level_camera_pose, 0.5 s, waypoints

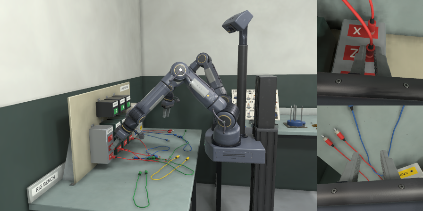R 47 412 1992, -17 98 12, -59 0 -81, 34. L -250 445 1363, -60 79 13, -21 1 -98, 14. Base. Camera 574, 0 16 99, 100 2 0
R512603748483598512441500419034 L438611591440579513479501402014 B500500500

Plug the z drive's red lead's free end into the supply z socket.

R511603748483598512441500419034 L438611591438577513479500402000 B501500499
